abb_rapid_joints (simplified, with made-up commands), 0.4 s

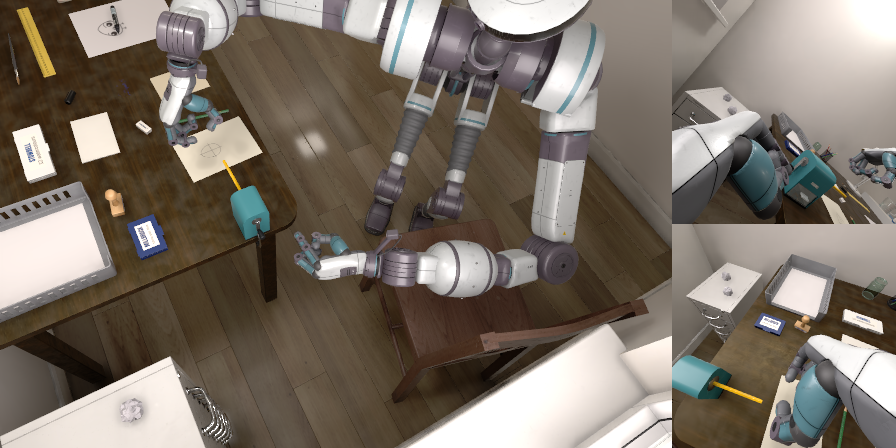R joints -8 68 67 119 83 -98 61, 474 -596 161, -10 48 -87, 64 -64 -43, 19, tips 24 30 133, 25 86 135, 9 54 93. L joints 79 20 -63 103 82 -22 46, 621 -293 75, -43 -89 -17, -89 45 -10, 0, tips 29 -55 100, 26 -59 153, 8 -54 93. Torso joints 272. Camera 1122 -162 1147, -47 -5 -88, -29 95 10
T_ROB_R: MoveAbsJ [-7.9,67.8,67.4,118.7,82.7,-97.9,61.2], v10, fine, tool0;
T_ROB_R: g_MoveTo 19.2;
T_ROB_R: Set_thumb [24.0,30.3,133.4];
T_ROB_R: Set_index [25.3,85.9,134.9];
T_ROB_R: Set_middle [8.7,54.0,92.8];
T_ROB_L: MoveAbsJ [78.9,20.3,-63.1,103.4,82.4,-21.6,46.0], v10, fine, tool0;
T_ROB_L: g_MoveTo 0.0;
T_ROB_L: Set_thumb [29.4,-54.6,99.8];
T_ROB_L: Set_index [25.9,-59.2,153.4];
T_ROB_L: Set_middle [8.2,-54.3,93.0];
Set_torso [272.0];

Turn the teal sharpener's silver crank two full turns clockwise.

Stop;
